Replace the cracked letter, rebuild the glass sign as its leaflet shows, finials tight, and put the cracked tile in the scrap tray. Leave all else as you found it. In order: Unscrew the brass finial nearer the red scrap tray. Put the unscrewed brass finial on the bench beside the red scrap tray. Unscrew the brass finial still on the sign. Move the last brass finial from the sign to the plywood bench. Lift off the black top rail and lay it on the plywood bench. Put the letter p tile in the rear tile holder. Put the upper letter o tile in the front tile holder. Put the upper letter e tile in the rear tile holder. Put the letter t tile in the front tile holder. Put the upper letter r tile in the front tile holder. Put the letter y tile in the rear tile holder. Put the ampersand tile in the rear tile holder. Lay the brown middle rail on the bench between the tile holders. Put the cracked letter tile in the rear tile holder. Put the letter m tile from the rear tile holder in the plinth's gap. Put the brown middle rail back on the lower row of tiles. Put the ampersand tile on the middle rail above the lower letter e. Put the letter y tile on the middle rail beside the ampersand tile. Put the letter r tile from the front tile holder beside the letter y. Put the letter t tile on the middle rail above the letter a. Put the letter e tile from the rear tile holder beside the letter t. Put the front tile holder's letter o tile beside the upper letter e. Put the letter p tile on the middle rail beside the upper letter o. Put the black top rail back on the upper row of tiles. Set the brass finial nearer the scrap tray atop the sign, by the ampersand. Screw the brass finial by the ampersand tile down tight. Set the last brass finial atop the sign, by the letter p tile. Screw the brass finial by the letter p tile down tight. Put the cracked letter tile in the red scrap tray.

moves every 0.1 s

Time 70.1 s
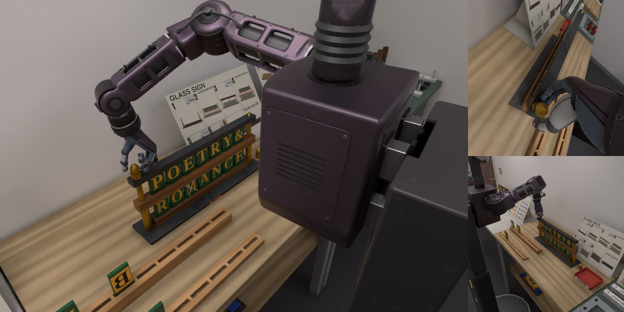C536 R437623413466591476575541552036t513515604i520564605m505564605r491534555l482533550e490544428

hold
hold
hold
Rt500505500i500495500m500495500
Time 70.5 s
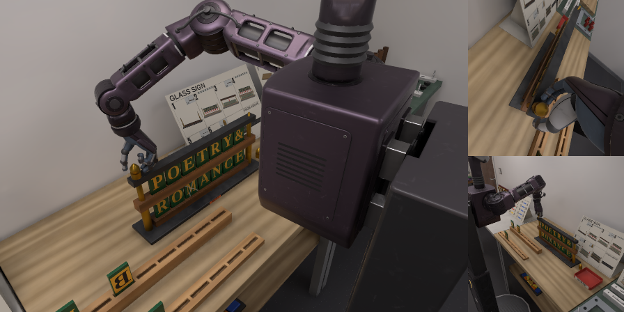C536 R437623414466591477576541551036t513515604i520563605m505564605r491534555l482533550e490543428

hold
Ri500495500m500495500
Rt500504500i500495500m500495500
Rt500504500i500495500m500495500
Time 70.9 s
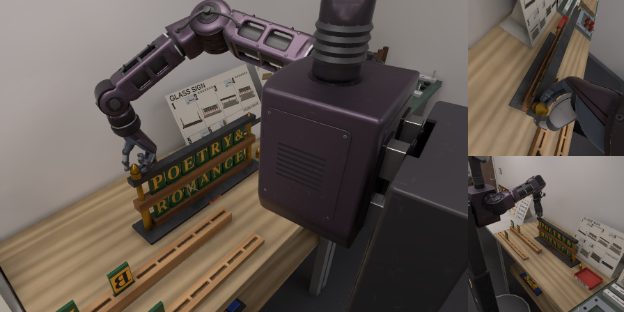C536 R437623414466591477576541551024t513520604i520557605m505557606r491534555l482533550e490543428

Rt500504500i500495500m500495500
Rt500499500i500495500m500500499
Rt500499500i500495500
R499500499500488500500t500501500i500498500m500498500
R498500499500467500500t500510498i499496498m500494499r500500499
